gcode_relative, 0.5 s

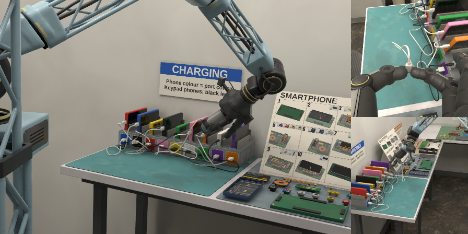R 596 -488 149, 34 62 -70, 86 -51 -3, 4, tips 0 -16 159, 30 95 176, 0 12 161, -30 95 176. Camera -938 -542 495, 97 10 -20, 12 -99 5

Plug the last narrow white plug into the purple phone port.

G91 G1 X-21.6 Y27.7 Z-13.4 A-11.9 B29.4 C-26.2 S0.0
